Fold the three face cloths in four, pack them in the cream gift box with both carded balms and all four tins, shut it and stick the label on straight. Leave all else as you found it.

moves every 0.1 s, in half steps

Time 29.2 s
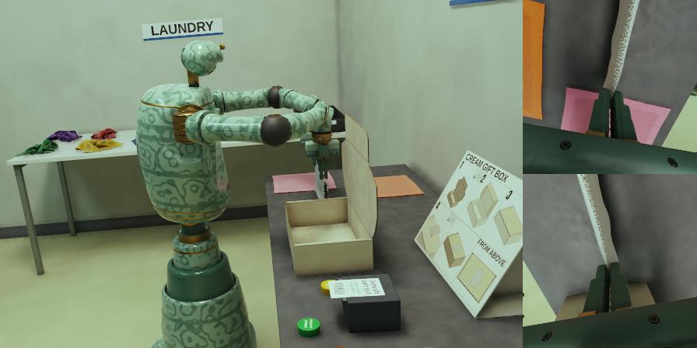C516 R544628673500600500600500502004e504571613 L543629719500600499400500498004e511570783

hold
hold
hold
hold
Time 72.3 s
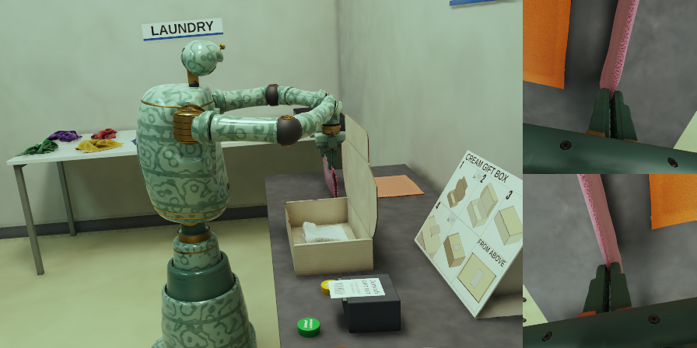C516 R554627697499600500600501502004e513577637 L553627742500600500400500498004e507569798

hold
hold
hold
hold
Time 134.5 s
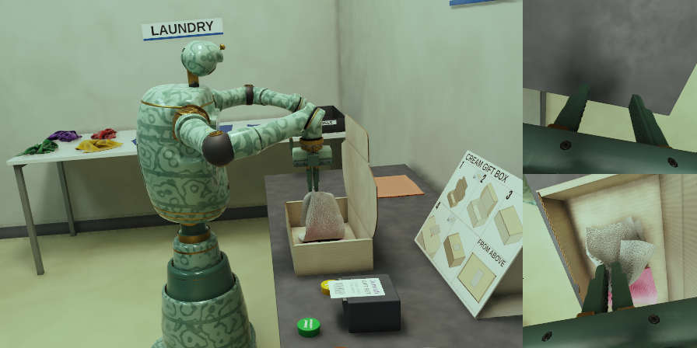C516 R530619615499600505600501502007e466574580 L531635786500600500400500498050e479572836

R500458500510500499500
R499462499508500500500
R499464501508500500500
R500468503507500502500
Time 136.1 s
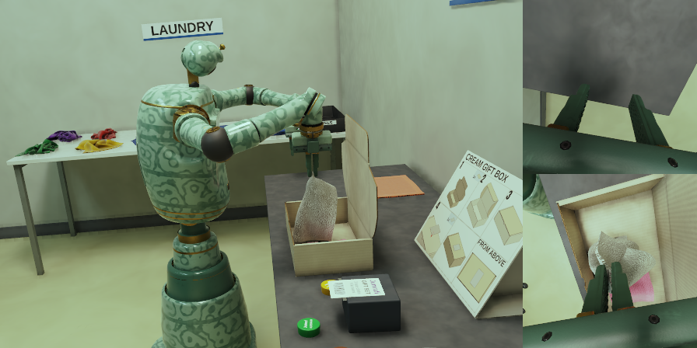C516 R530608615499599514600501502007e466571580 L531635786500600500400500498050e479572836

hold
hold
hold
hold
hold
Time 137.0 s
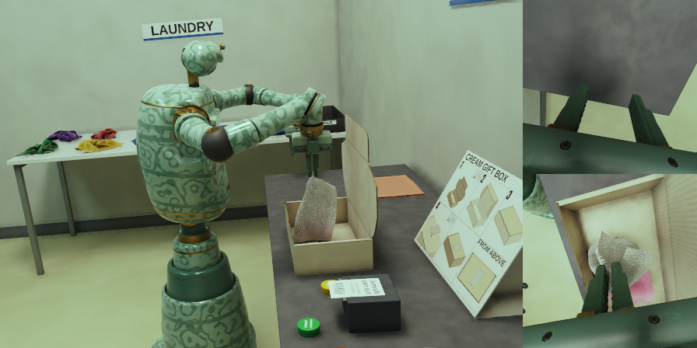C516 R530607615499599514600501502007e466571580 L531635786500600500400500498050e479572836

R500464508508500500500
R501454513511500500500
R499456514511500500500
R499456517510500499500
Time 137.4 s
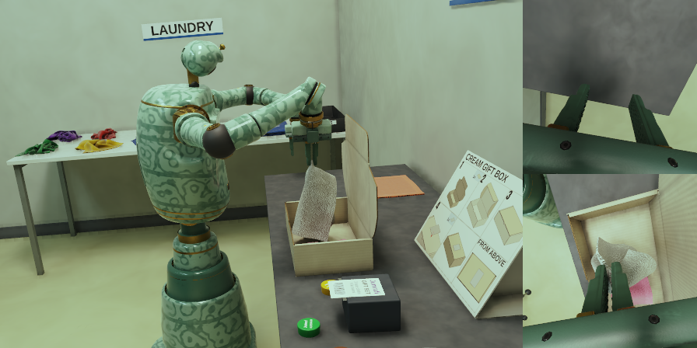C516 R530598617499598522600501502007e467569580 L531635786500600500400500498050e479572836

R499456520513500499500
R499460523513500499500
R498464524513500499500
R499472525511500500500
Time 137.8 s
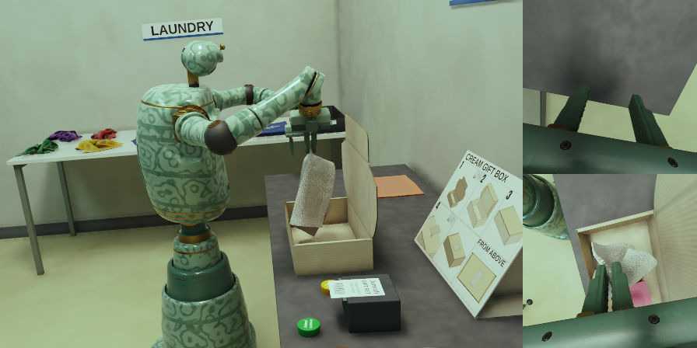C516 R530590622500595530600500501007e468567581 L531635786500600500400500498050e479572836

R499478528510500502500
R500484535506500500500
R498484542
R497486549
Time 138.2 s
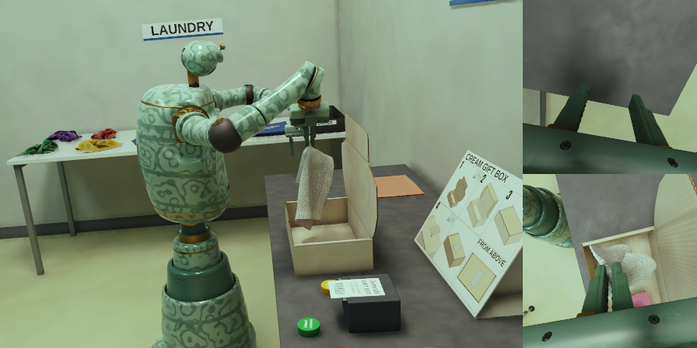C516 R530587630500594534600500501007e471566582 L531635786500600500400500498050e479572836

R496488555
R498490559
R499490564
R497492565
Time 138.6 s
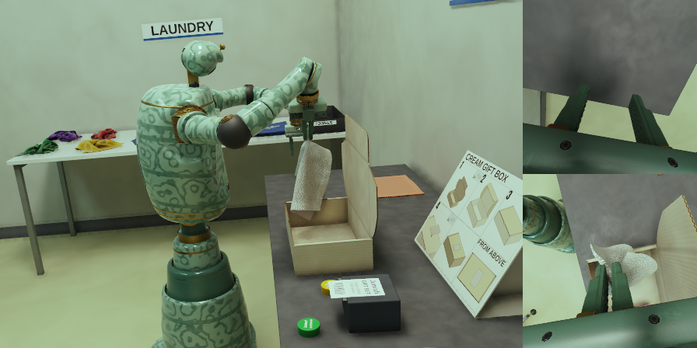C516 R530585643499594533600500502007e477565585 L531635786500600500400500498050e479572836

R497494565
R496496561
R498498557
R498500551497500500500
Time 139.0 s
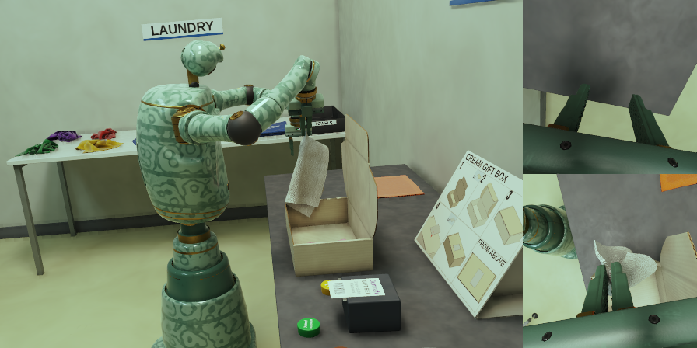C516 R530584656499594533600500501007e483564590 L531635786500600500400500498050e479572836

R498500548496500498500
R498500548496500498500
R498500545496500501500
R498500542496500501500
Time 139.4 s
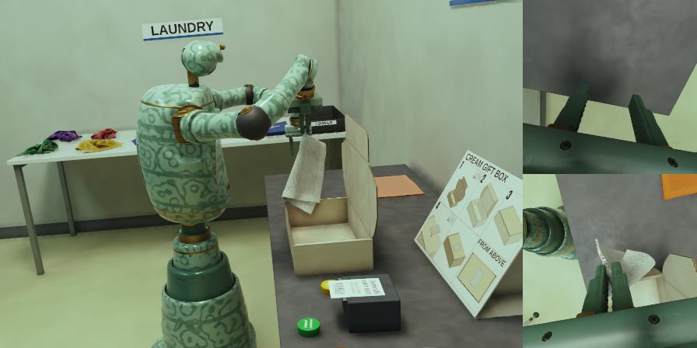C516 R530585666499596530600501502007e490562595 L531635786500600500400500498050e479572836

R498500540496500498500
R498502537496500498500
R497502535
R497504535497500500500
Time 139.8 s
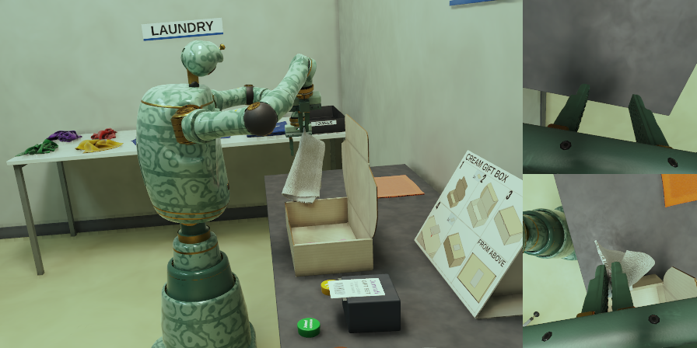C516 R530585674500596527600500502007e494560600 L531635786500600500400500498050e479572836

R497504532
R499502520497500500500
hold
hold
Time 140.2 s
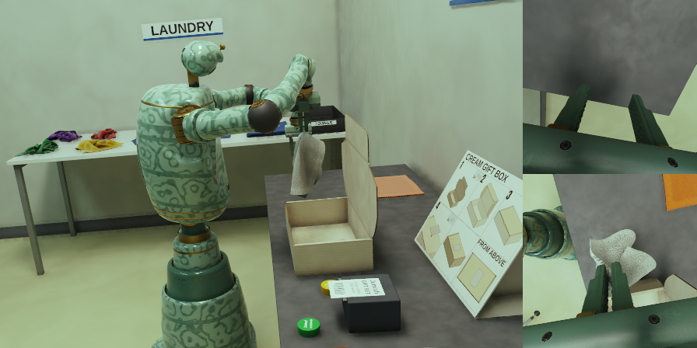C516 R530586677499597525600500502007e497559604 L531635786500600500400500498050e479572836

R499498499
hold
hold
hold
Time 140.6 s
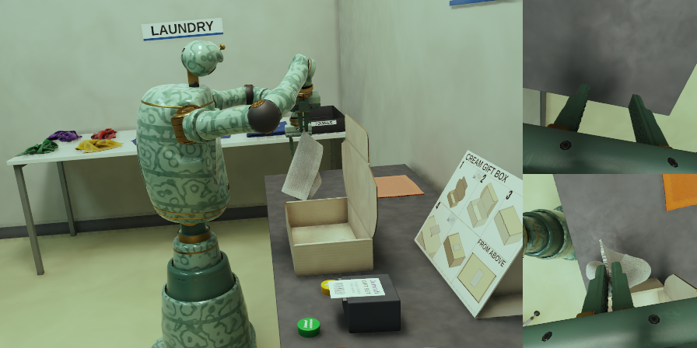C516 R530586677500597525600500502007e497559604 L531635786500600500400500498050e479572836

hold
hold
hold
hold
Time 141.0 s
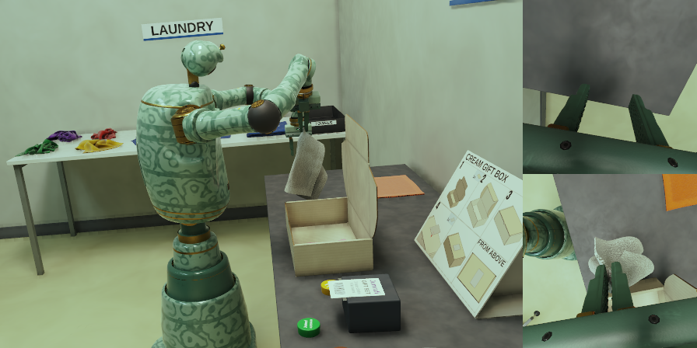C516 R530586677500597525600500502007e497559604 L531635786500600500400500498050e479572836

hold
hold
hold
hold
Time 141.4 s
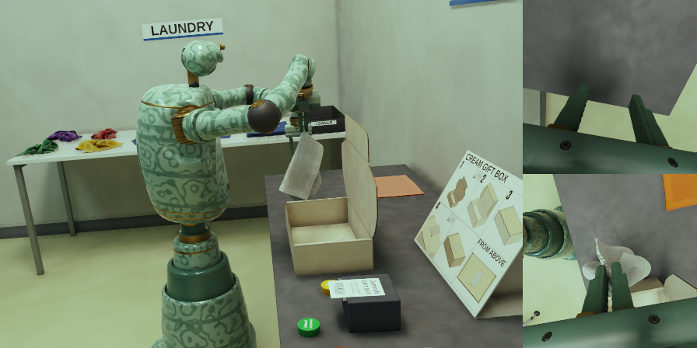C516 R530586677500597525600500502007e497559604 L531635786500600500400500498050e479572836

hold
hold
R500498503501506501500 L500496494497500500500
R500498506500514503500 L499492490493500498500
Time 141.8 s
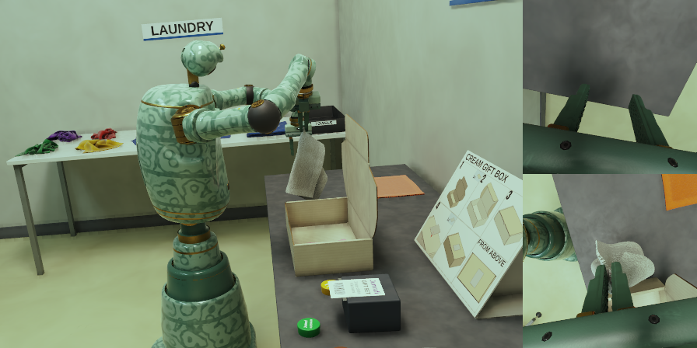C516 R530586677500597526600501499007e497559604 L531634786500600499400500498050e479572836

R498498507498516504500 L500490489492500500500
R498498507498516504500 L500490489492500500500
R498498507501518504500 L501490486492500500500
R500498506501518504500 L499490484490500501500
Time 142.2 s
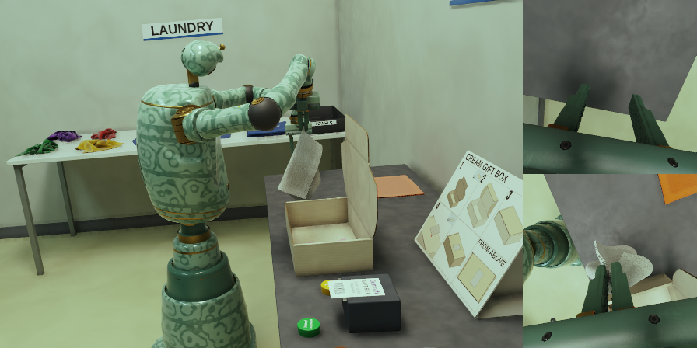C516 R530586679500597526599504486007e497558605 L531632783500600492400500498050e479572837

R500496506500518506500 L499488484489500500500
R498496507500520506500 L501488486489500500503
R497498508500520506500 L499488484489500500500
R498498507501520504500 L499488484489500500500
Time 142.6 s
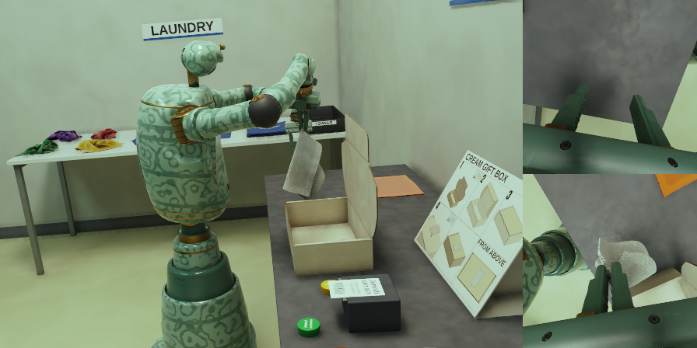C516 R530585681499597526596508472007e498556605 L531630780500599484400500498053e478572837

R498498507500522506500 L499488484489500500500
R500498508500524506500 L501486483489500500500
R500498508500524506500 L501486483489500500500
R500496508500524506500 L501486483489500500500
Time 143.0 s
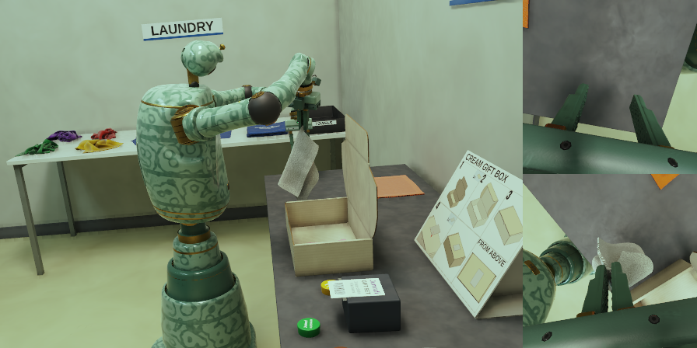C516 R530585682500597526589512456006e498554606 L532627776501597476400500498053e478572838

R498496510500524506500 L501486480486500499500
R498498510500526506500 L499484479486500499500
R498498510500526506500 L501484480486500499500
R500496508501526507500 L499484479486500499503
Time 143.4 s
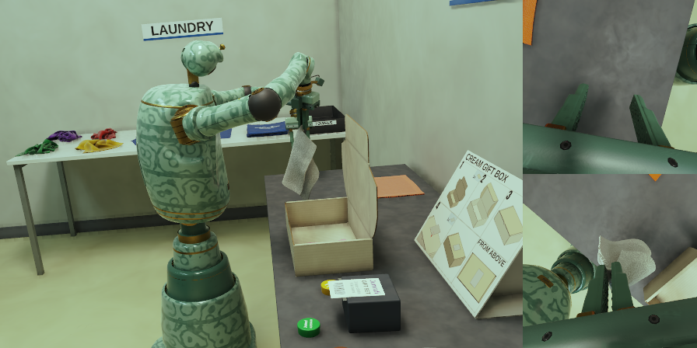C516 R530584684500597526579516440006e498551607 L532624772501594466400500498053e477572838

R500496508500526508500 L501484480486500499500
R500498508500528508500 L501484480486500499500
R500498511500528506500 L501484480486500499500
R498498510500526506500 L501482480486500499500
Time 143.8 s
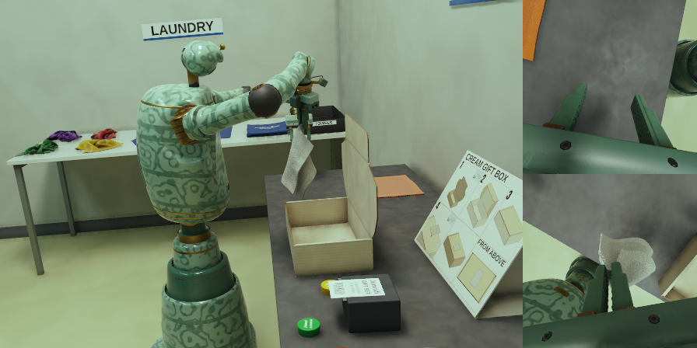C516 R530584687500597526564520426006e498549609 L532621768501590457400500498056e477573838

R498496510500526506500 L498482480486500499500
R500496508501526507500 L499484482486500499500
R500498508501526507500 L499486482486500499500
R500498508500524506500 L501484480486500499500
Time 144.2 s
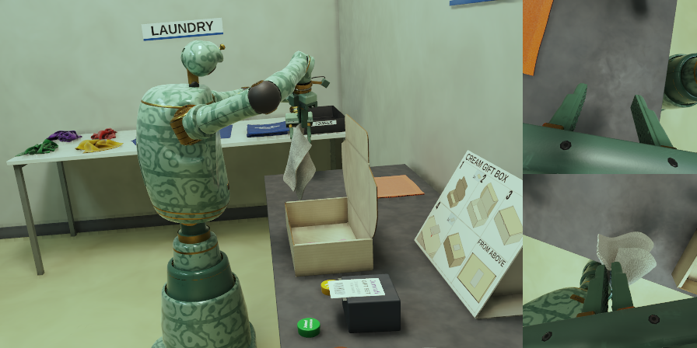C516 R530584688500597526548523415006e498547610 L532618764501585448400500498056e476574838

R498498510500522506500 L499484482487500501500
R498496510500522506500 L501486483489500500503
R500496508500522506500 L501486483489500500500
R500498506500522506500 L499486484489500500500
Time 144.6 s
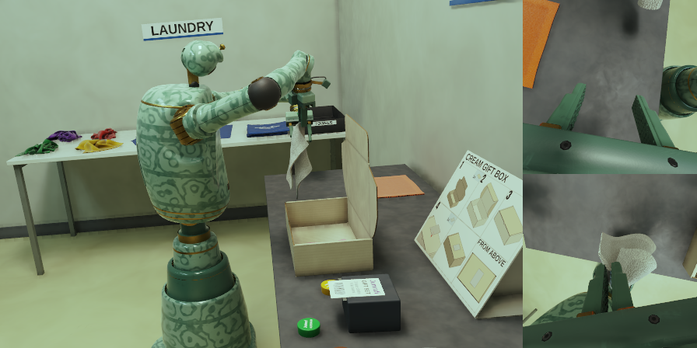C516 R530583690500597526532524409006e498544612 L532615760501581441400500498059e476575838

R498498507500522506500 L501488486489500500500
R498498507500520506500 L501488486489500500500
R498498507500518506500 L501486486489500500500
R500498506501518504500 L499488487492500500500
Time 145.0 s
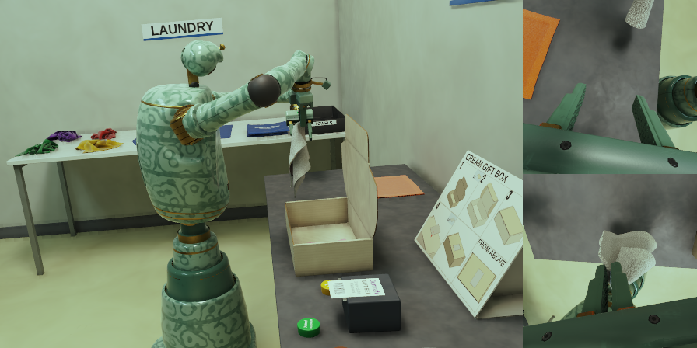C516 R530583692499597526518525405006e498542613 L533612757501576435400500498059e476576838

R500496506500518503500 L499490487492500500500
R500498506498518504500 L501488486492500500500
R498498507500516506500 L499488487492500500500
R498498507501514504500 L500490489492500500500
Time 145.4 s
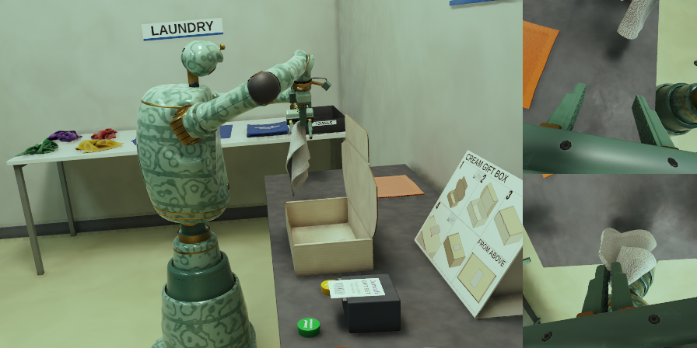C516 R530583693499597526505526404006e498541614 L533610754501572431400500498059e476576838

R498498504501510501500 L499494493
R499498501500504500500
hold
hold
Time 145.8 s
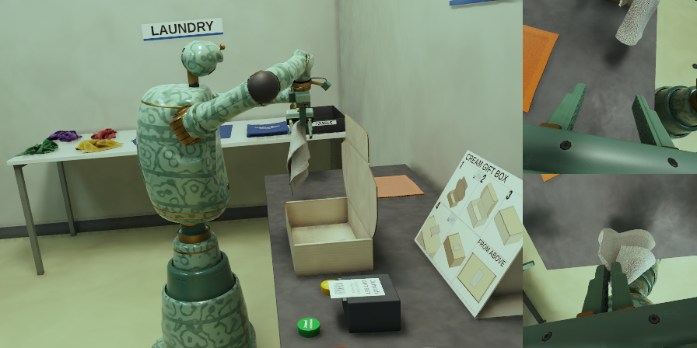C516 R530583693500597526502526403006e498540615 L533610754501571429400500498059e476577838

hold
R499500499
hold
R499500499
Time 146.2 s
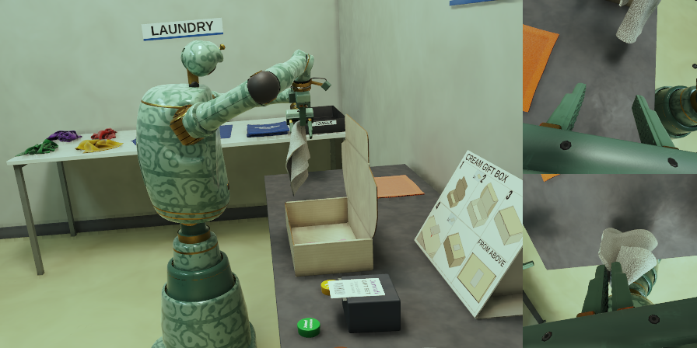C516 R530583693500597526502526403006e498540614 L533610754501571429400500498059e476577838

R497500500
R497500500
hold
hold
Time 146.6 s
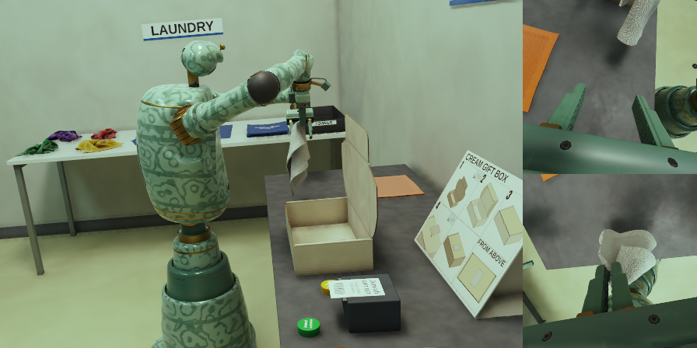C516 R530583693500597526502526403006e498540614 L533610754501571429400500498059e476577838

hold
hold
hold
hold
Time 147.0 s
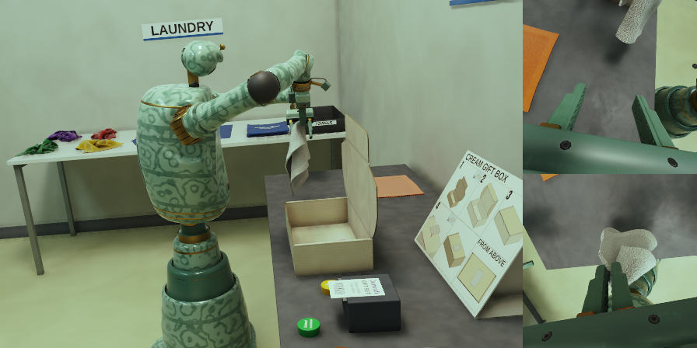C516 R530583693500597526502526403006e498540614 L533610754501571429400500498059e476577838

hold
hold
hold
hold
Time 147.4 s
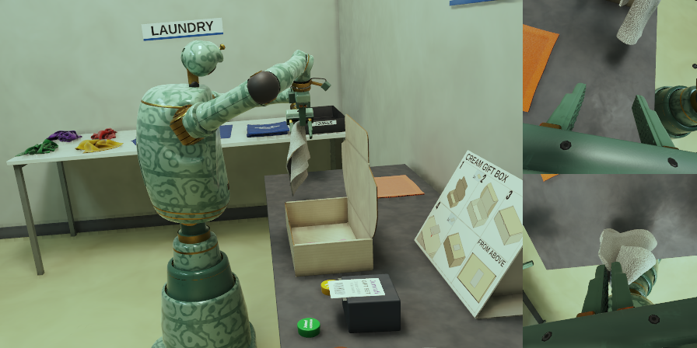C516 R530583693500597526502526403006e498540614 L533610754501571429400500498059e476577838

hold
hold
hold
hold
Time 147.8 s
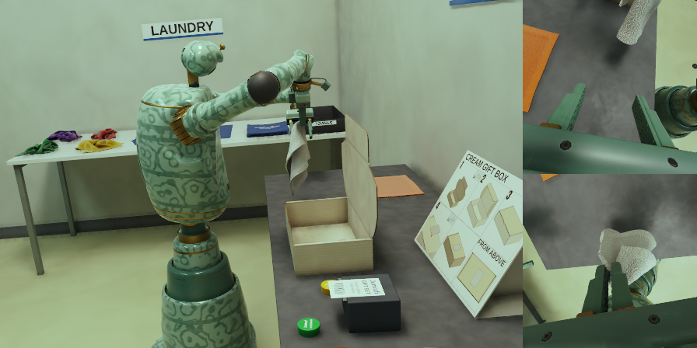C516 R530583693500597526502526403006e498540614 L533610754501571429400500498059e476577838

hold
hold
hold
hold
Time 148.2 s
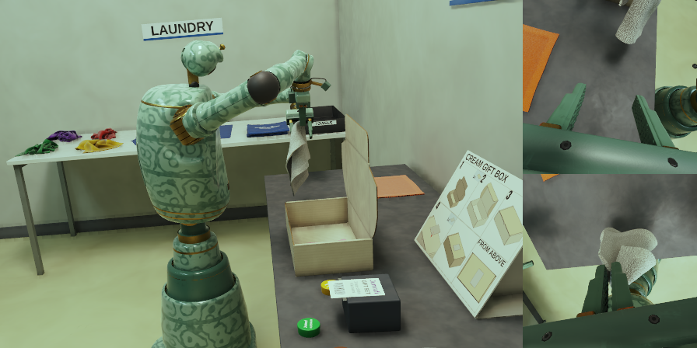C516 R530583693500597526502526403006e498540614 L533610754501571429400500498059e476577838

hold
hold
hold
hold
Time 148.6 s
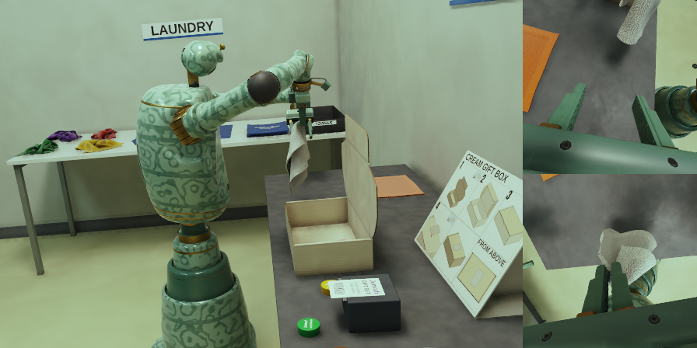C516 R530583693500597526502526403006e498540614 L533610754501571429400500498059e476577838

hold
hold
hold
hold
